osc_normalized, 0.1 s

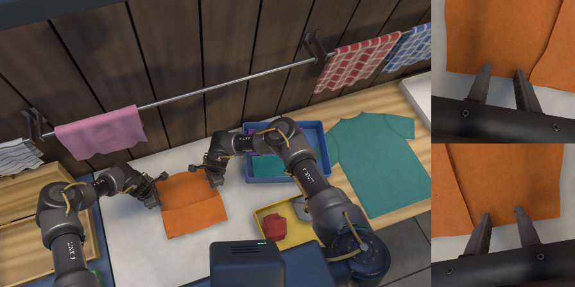R 492 -80 35, -8 18 -98, 100 3 -8, 34. L 489 131 36, -7 -23 -97, -100 -4 8, 32. Camera 109 27 1284, 39 -13 -91, -31 -95 0

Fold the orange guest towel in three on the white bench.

[0.077, 0.003, 0.006, -0.015, -0.028, 0.001, 0.37, 0.078, -0.001, 0.005, 0.028, -0.025, 0.002, 0.37]
